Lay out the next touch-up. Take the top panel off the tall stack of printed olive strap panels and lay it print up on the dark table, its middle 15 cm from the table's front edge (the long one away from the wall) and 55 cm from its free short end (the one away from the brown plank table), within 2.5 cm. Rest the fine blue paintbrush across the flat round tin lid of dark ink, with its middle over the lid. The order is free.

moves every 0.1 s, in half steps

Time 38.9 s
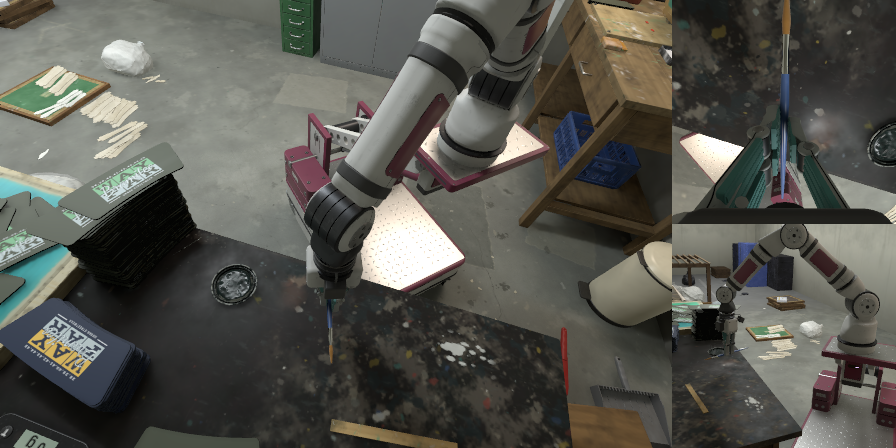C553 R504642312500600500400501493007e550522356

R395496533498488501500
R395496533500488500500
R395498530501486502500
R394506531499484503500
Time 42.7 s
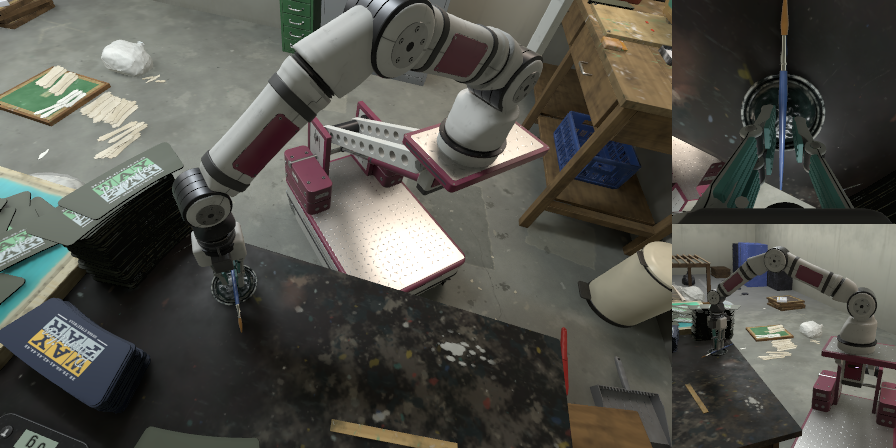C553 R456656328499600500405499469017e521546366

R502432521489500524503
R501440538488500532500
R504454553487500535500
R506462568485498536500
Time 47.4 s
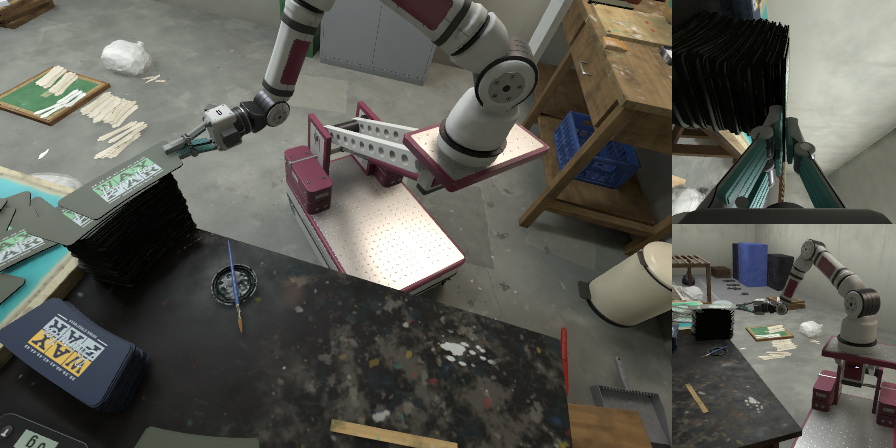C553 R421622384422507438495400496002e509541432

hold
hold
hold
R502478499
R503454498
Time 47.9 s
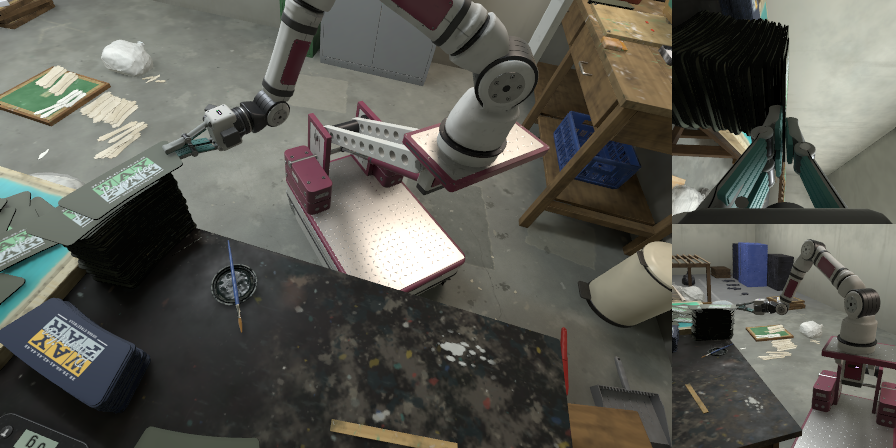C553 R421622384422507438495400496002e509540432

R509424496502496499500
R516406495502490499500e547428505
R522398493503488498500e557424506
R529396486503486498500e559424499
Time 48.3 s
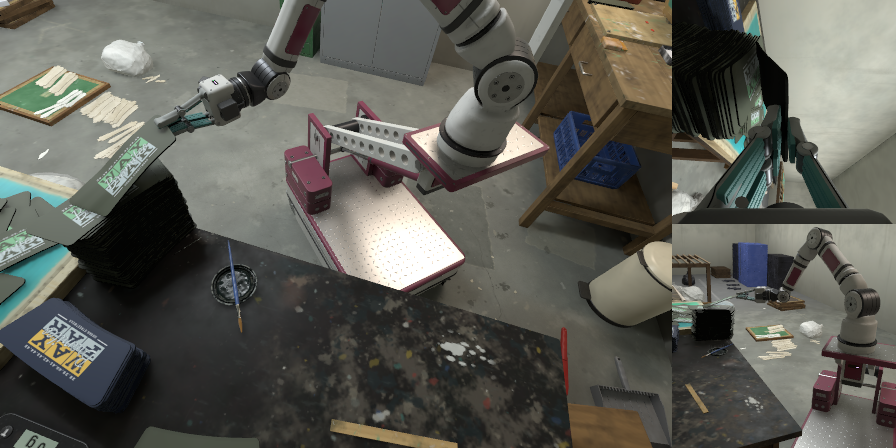C553 R423606383424508435494400495006e519525432

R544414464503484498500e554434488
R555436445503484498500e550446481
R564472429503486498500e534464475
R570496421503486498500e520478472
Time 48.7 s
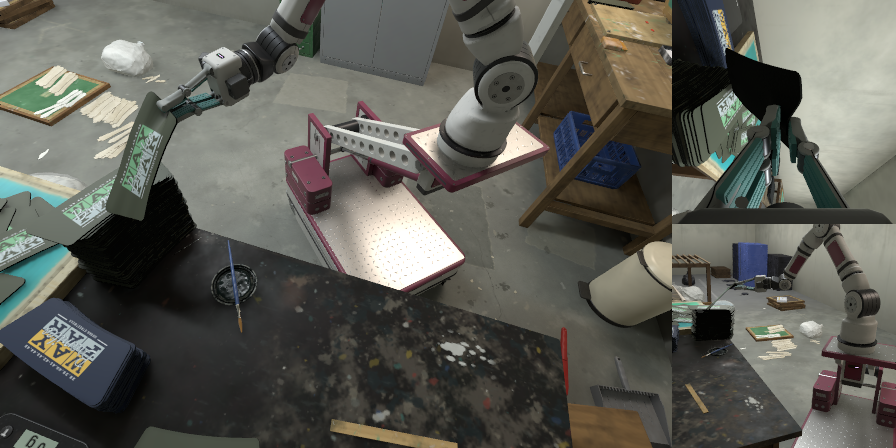C553 R435590372432512427492401490008e529513428

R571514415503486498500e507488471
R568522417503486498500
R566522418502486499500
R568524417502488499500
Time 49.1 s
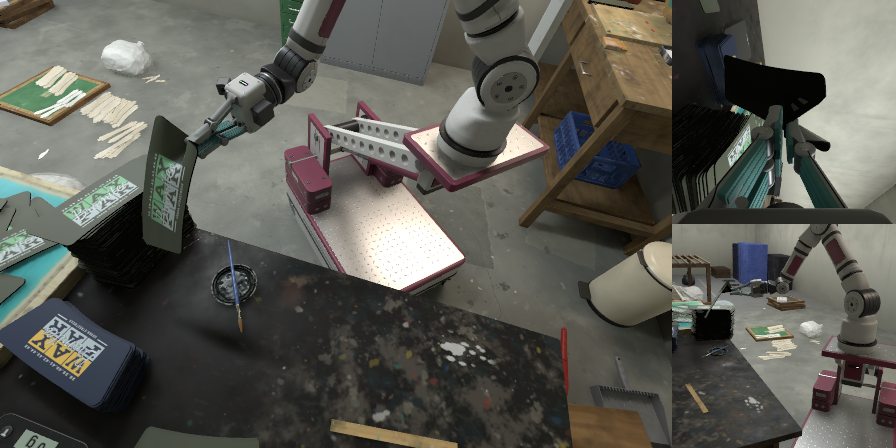C553 R450594354440515421492401488002e530512421

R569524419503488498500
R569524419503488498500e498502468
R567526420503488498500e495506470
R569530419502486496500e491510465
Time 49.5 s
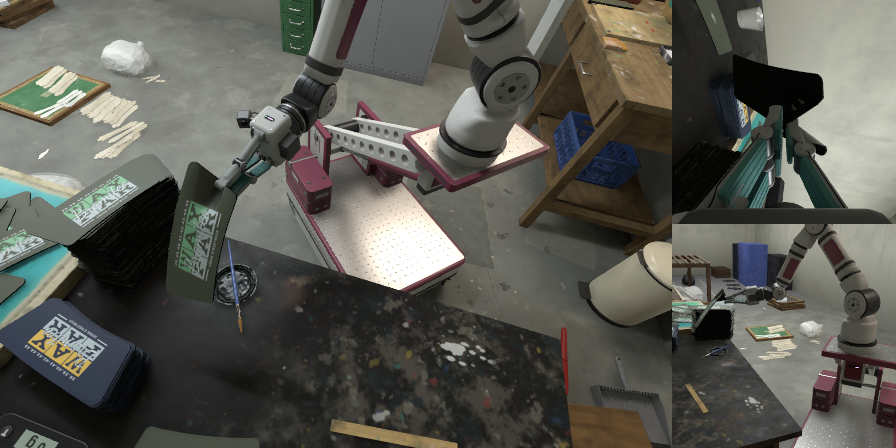C553 R465599337447517417492402485002e530512413

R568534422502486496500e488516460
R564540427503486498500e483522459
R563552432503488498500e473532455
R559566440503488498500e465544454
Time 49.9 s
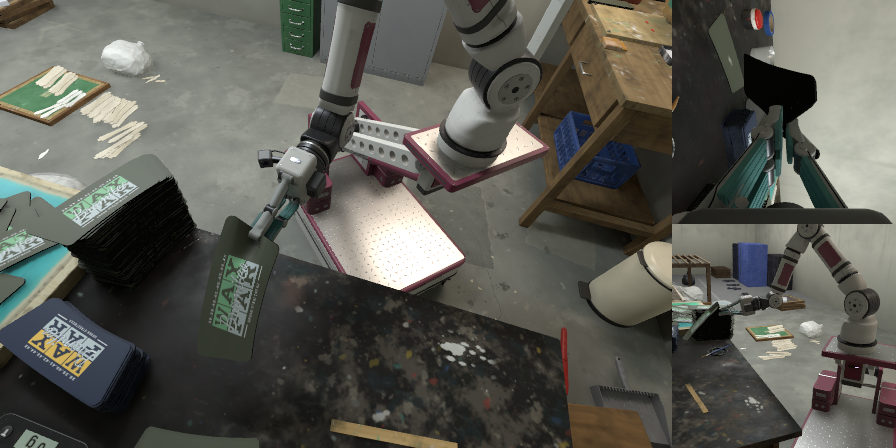C553 R477607322455520413492402482002e526517404

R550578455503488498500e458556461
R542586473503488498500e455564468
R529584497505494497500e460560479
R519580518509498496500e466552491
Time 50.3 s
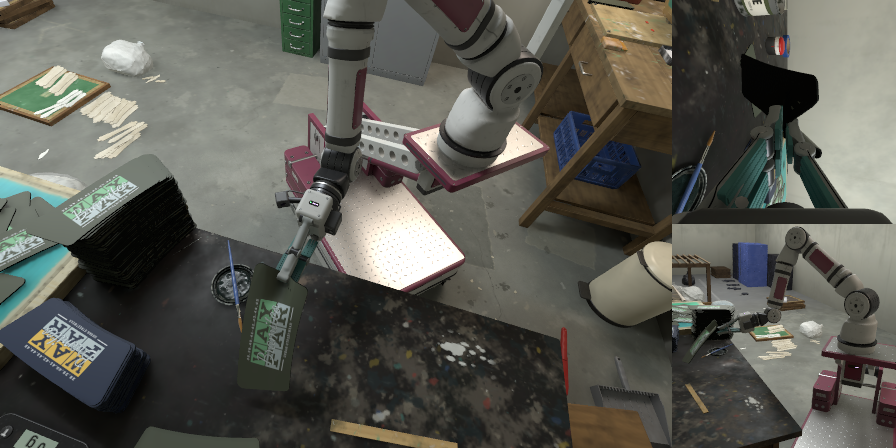C553 R487625314463523410491403479002e516530397

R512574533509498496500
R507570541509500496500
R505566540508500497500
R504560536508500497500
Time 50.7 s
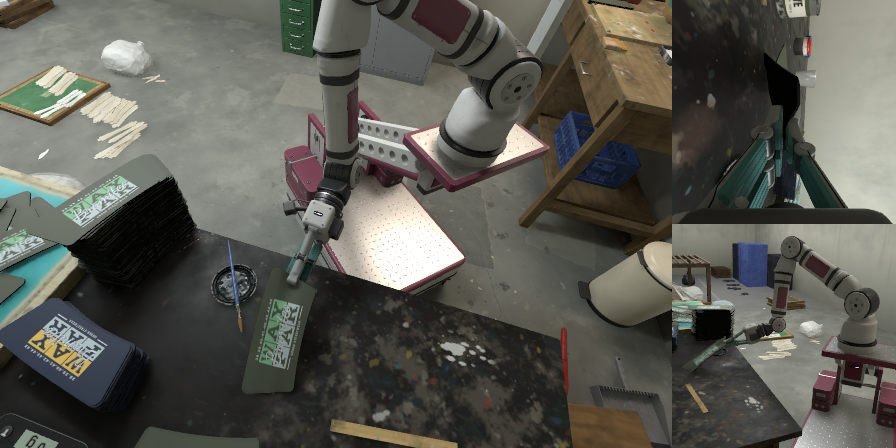C553 R490643322464530412489405472002e510540397

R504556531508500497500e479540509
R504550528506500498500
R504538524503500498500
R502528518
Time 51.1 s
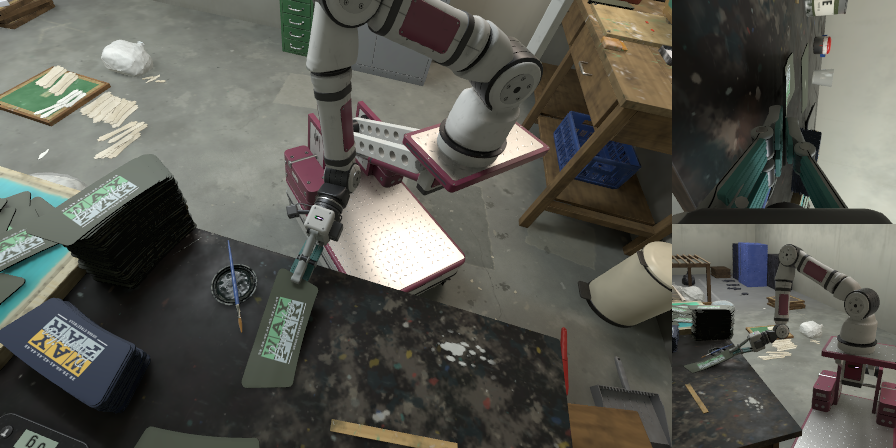C553 R491654328465534413487406468002e506548399

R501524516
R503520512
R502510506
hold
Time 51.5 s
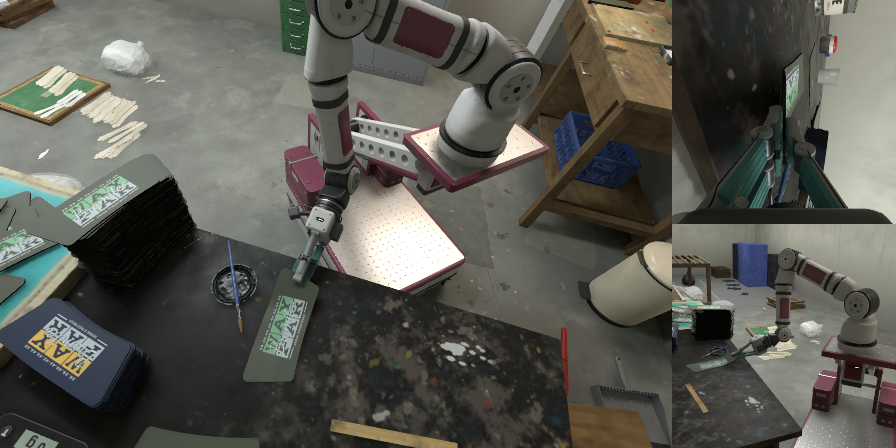C553 R491658331465534413487406468002e505552399

hold
hold
hold
R500500500500502500510
hold
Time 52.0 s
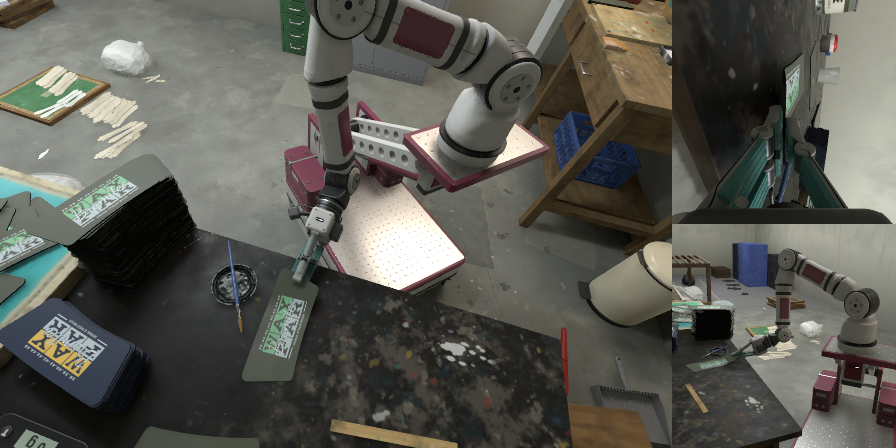C553 R491659331464534413487406468008e505552399

R500498500500500500500
hold
R499498503
R505498516
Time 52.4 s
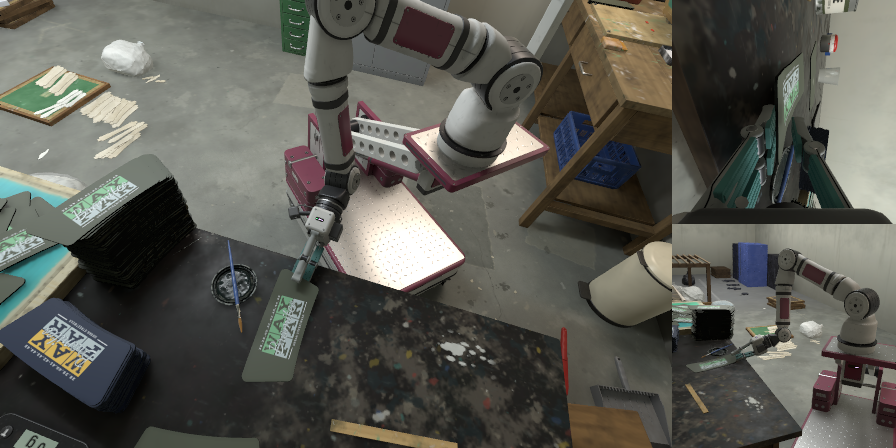C553 R491659331464534413487406468016e505552399

R514496532500500500507
R517494544506500498500
R519488547514500496522e513458520
R517464537521500491500e535418510
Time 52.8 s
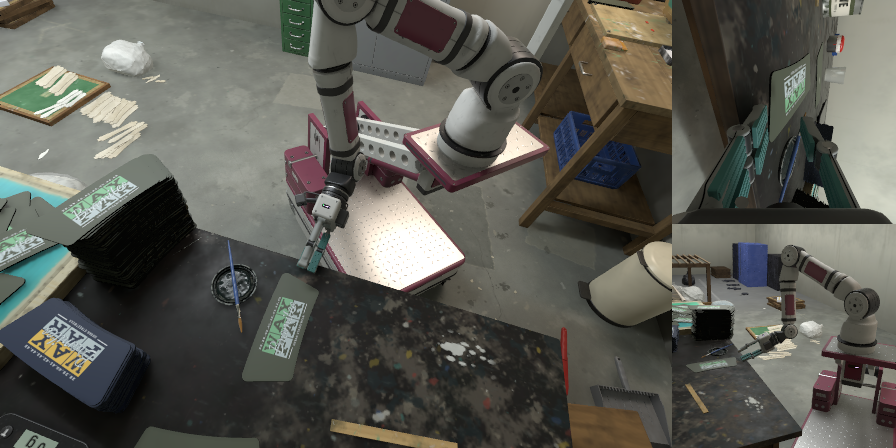C553 R495657340465541416484409462038e506548403

R510440527527500490518e562380500
R507428514530498487500e583368496
R505426511528500489510
R503438508522500490500
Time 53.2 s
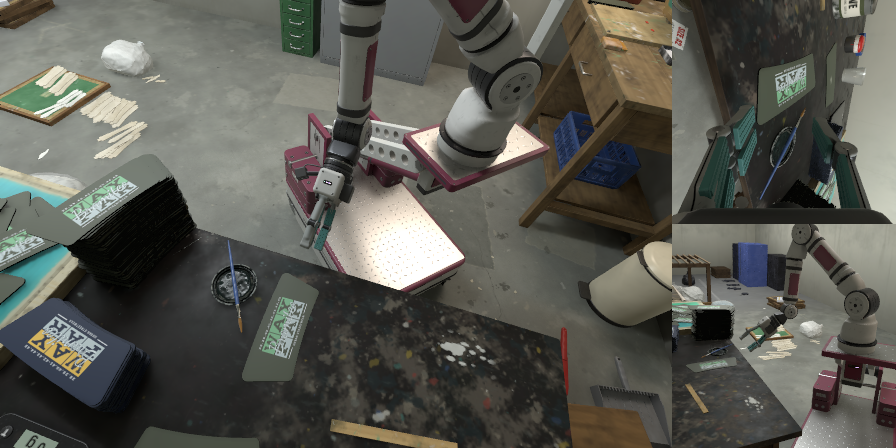C553 R497642344469560426477420445059e522522403

R501458504514500493500
R501478502508500497500
hold
hold
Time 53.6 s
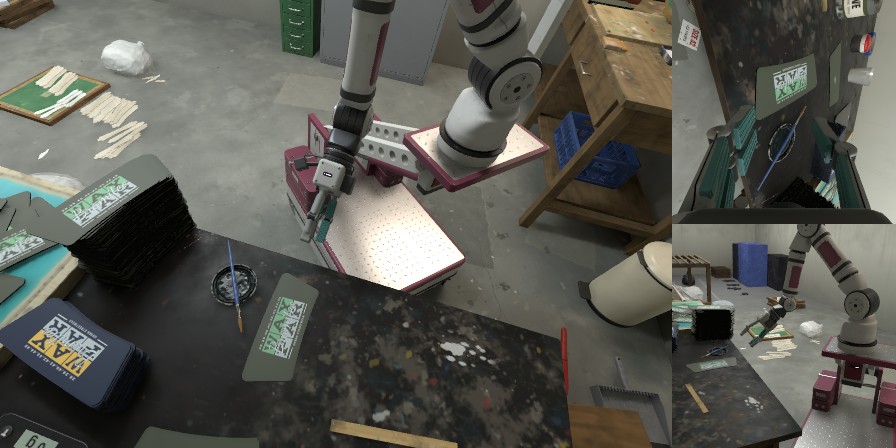C553 R497638345470564429476423441059e529514403

hold
hold
hold
hold
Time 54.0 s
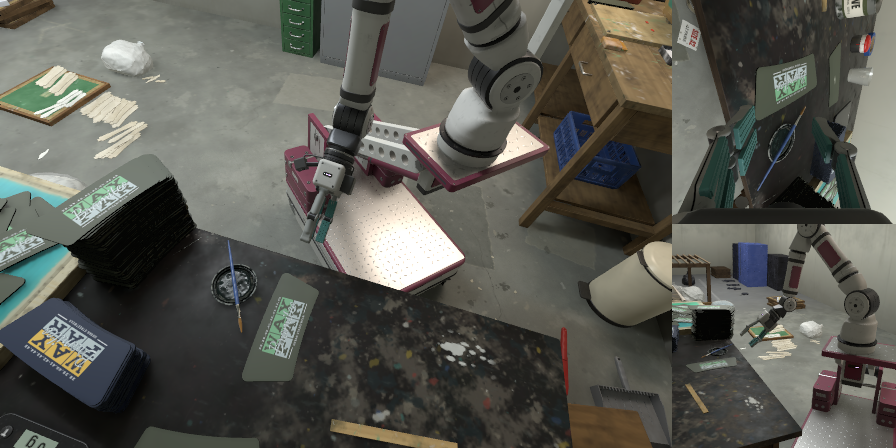C553 R497638344470564429476423441059e529514403

hold
hold
hold
hold
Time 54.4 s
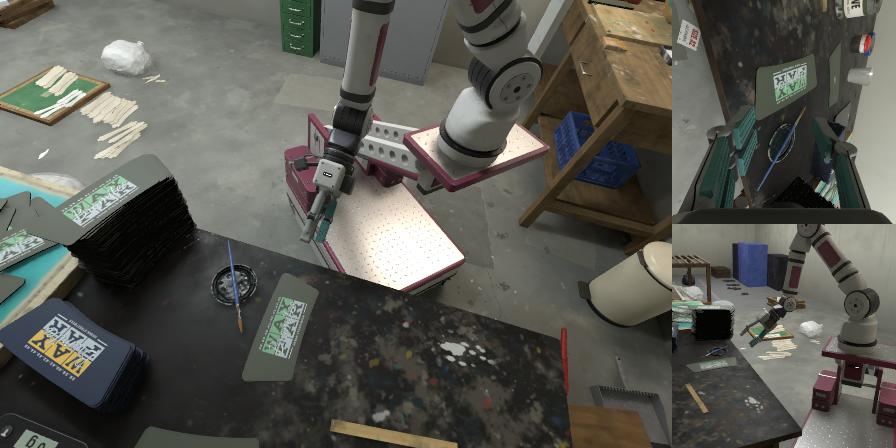C553 R497638344470564429476423441059e529514403

done
